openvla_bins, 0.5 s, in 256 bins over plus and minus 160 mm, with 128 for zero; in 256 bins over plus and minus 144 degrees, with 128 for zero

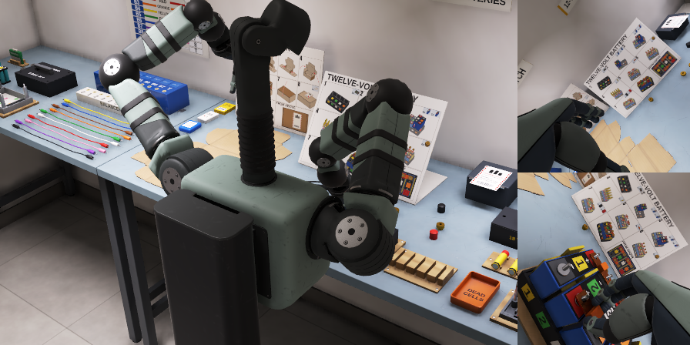R 216 99 1750, 10 85 51, 44 -50 74, 14, tips 14 25 105, 20 52 105, 5 53 105, -8 36 47. L -34 -228 1778, 6 87 50, -63 42 -65, 81, tips 13 10 103, 18 -89 104, 3 -89 105, -11 -90 102. Base. Camera 1087, -6 -87 -50

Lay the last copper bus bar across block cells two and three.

131 112 115 128 128 128 71 129 124 128 128 132 128 128 133 128 128 128 128 128 128 128 128 128 128 255 128 128 128 128 128 128 128 128 128 128 128 128 128 128 128
